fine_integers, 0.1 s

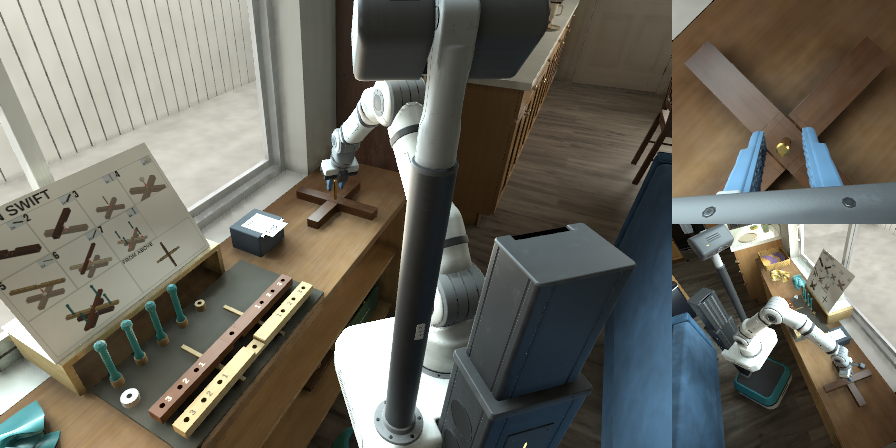R 731 60 80, 42 5 -91, 9 -100 -1, 32. Base. Camera -459 363 773, 80 -20 -57, -25 -97 -1
73083,5994,8028,-30385,-1331,-6697,3170,0,0,0

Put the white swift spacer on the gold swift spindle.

72609,5953,9191,-30385,-1333,-6700,3170,-13,-3,4
